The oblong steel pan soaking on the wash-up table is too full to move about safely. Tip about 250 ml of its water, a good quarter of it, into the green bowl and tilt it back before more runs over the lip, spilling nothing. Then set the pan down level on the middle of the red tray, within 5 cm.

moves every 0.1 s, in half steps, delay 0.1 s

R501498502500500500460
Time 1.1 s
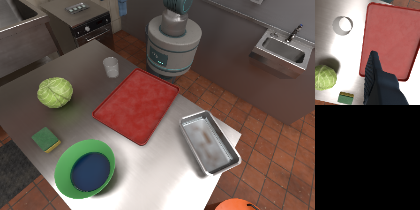C555 R474577409500600500578500438090e531487481

R507502496498498501460
R514508486496496501460
R528518474493492500460
R538526463490488499470
R546534450487484499500
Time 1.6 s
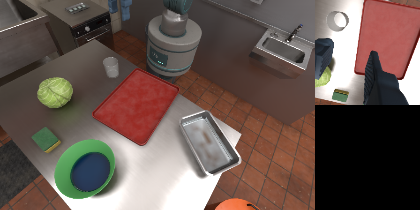C555 R479581403500600495582497443039e532487480

R556542439484480498500
R561548433483480499500
R563550432480480499500
R563548432480478499500
R563546432480478499500
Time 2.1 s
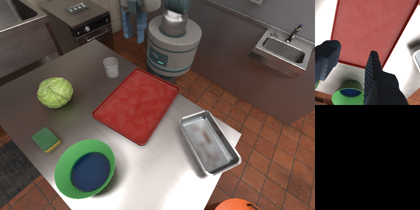C555 R495594385503598481591490460039e531488474

R562548430480478499500
R562548430480478499500
R563548432480478499500
R563546432480480499500
R561546433480480499500
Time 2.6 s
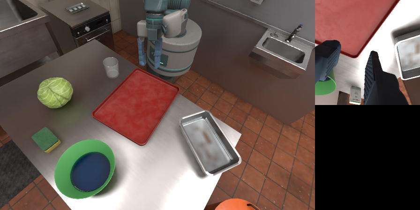C555 R512607366509594466597484481039e529491462

R561546433482478498500
R563548432482478498500
R563546432479478497500
R563546432479478497500
R561544433480478499500
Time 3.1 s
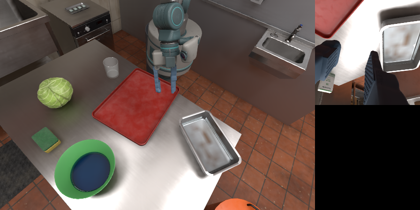C555 R529621348518587454598482504039e529497444

R561546433480478499500
R563544432480480499500
R563544432480480499500
R562544430480478499500
R555540438482480498500
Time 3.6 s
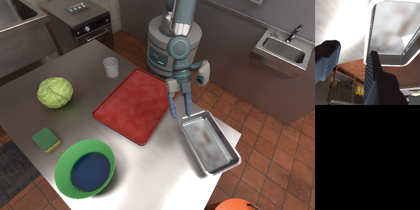C555 R546634329528579445595484526039e532509424

R547534447484484498500
R538524460487486499500
R527516472489490498500
R515508483492494498500
R506500494
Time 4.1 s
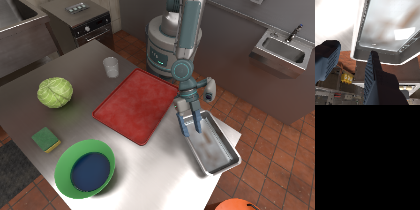C555 R555641319536573441591486538039e534518415

hold
hold
hold
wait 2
R499494506
hold
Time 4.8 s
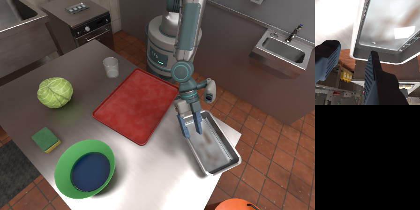C555 R555641319536572441591486538039e534518415

hold
hold
R502510496
R506524487
R506540477
R507548471
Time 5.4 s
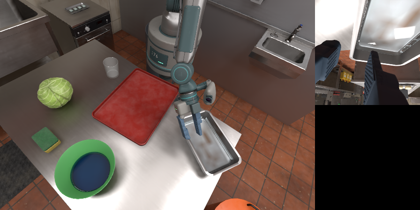C555 R556645316536572441591486538039e535523410

R508550473
R507548478
R506544484
R504540488
R502534492
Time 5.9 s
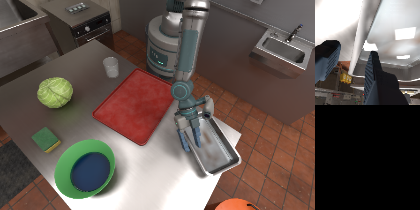C555 R558659309536572441591486539039e536534402

R501526494
R502518499
R500510500
R501508502
R499508503
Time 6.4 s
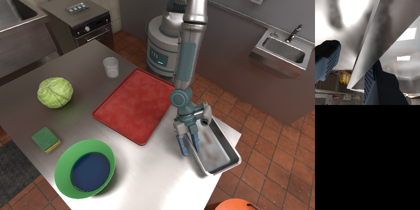C555 R558665308536572441591486539039e536539399

R499508503
R498504501
hold
hold
hold
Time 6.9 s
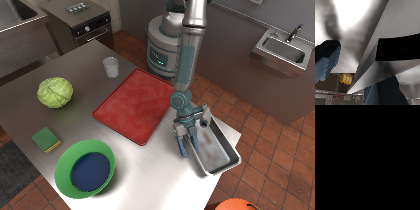C555 R558667307536572441591486538039e536540398

hold
R502498503
R502502503
R499504503
R499506503
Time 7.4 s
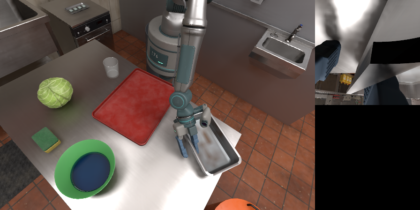C555 R559667308536572441591486539039e536541398

R499496503
hold
hold
hold
hold
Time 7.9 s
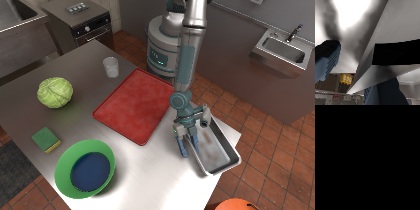C555 R558667307536572441591486538039e536541398

hold
R497498502500500500461
R494498502
hold
hold
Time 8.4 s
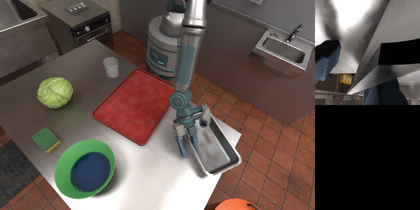C555 R558667307536572441591486538027e536541398

R499496503
hold
R502490503
R502482503
R502464503
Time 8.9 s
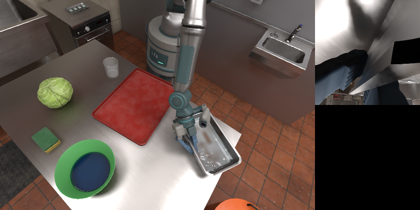C555 R558667307535573441591487538002e536540398

R501444504
R502422506
R499408510
R499404506
R499410506
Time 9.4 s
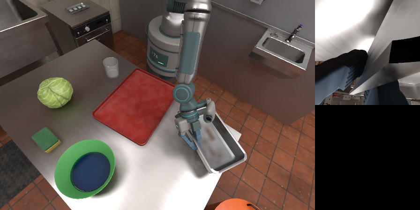C555 R558652307534573441592489539002e536528406

R501424504
R501438504
R501456504
R501470504
hold
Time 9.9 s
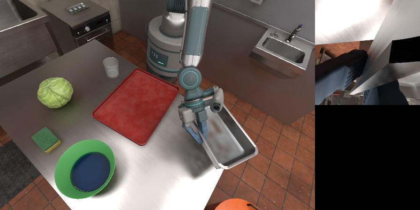C555 R557637307534573441592489539002e536521412

R500488507503502493500
hold
R501490509503500491500
hold
R499490506503500491500
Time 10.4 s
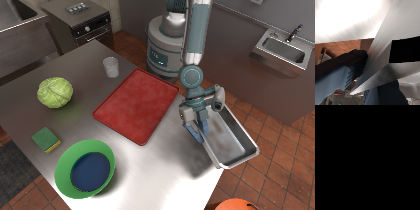C555 R558637307534573441592488538002e536520412

hold
hold
R501492509504500492500
hold
R500490507502500492500
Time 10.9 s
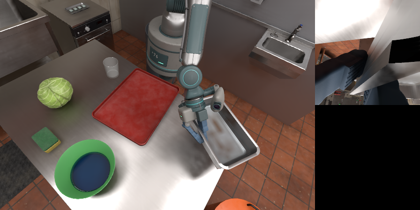C555 R558637307535573442592487538002e536521412

R497490507
R491492508
R484492508504502492500
R477490508
R468490507
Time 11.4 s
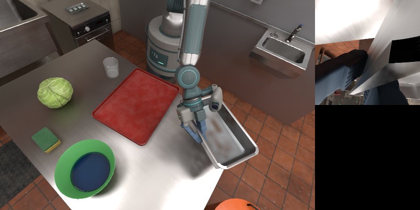C555 R555637307535573441592486537002e534521412

R459490508502502492500
R449492507502504492500
R441490508503504493500
R431490508503504493500
R422490509503504493500
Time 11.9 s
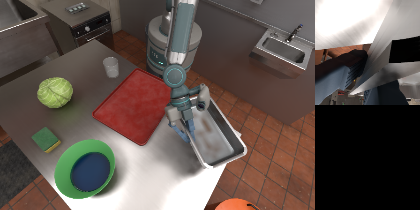C555 R542637307535573441592485536002e527521412

R415492509501506494500
R411490506501506494500
R408490506503506493500
R405492508503506493500
R405492508501506494500
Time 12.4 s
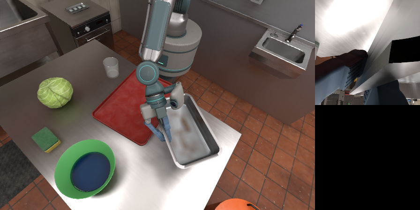C555 R518637307533573440593484532002e514523413

R403490506501506494500
R405488505501506494500
R406490507503506493500
R406492507504506495500
R406490507503506493500
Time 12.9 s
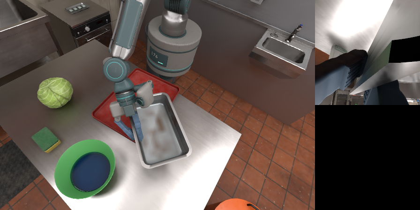C555 R492637307530573438595484528002e502528414

R409492507502506492500
R415492509503506491500
R422496509505506489500
R431496508507506488500
R440496506507504488500
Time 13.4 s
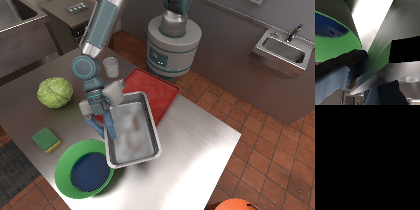C555 R468638308530573439595481524002e490537414

R449494507507504488500
R458494506506504487500
R468496507504502488500
R478496507505502489500
R486494507505502489500
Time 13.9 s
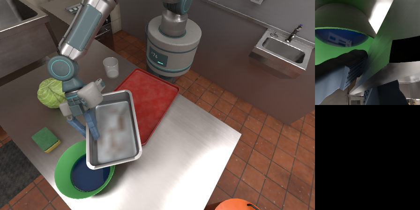C555 R456639308533575442594474521002e483544414

R493492507505502489500
R497492507
R501490504500500493500
hold
R501488504500500493500
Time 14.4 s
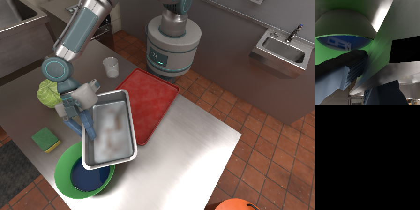C555 R454640309534575444594471519002e482546414

hold
hold
hold
R502490506500500493500
hold
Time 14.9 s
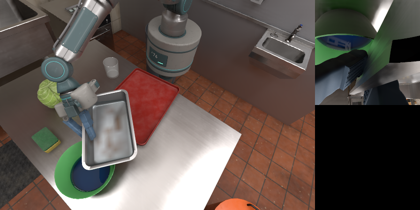C555 R454640308535575443594471519002e482546414

hold
hold
hold
R503488505
R506486506
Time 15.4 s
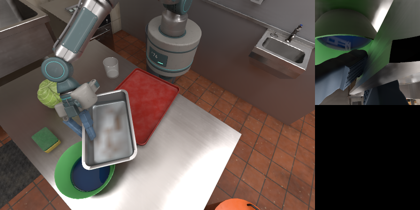C555 R454640308535575443594471520002e482546414

hold
hold
hold
R502490506502500492500
R503488508503500491500
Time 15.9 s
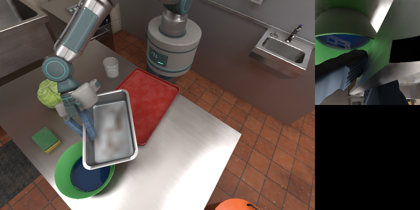C555 R455640308535575443594471520002e482546414

R503488508504500488500
R503488508506500487500
R503490508507500486500
R504488507506500487500
R504488507506500487500
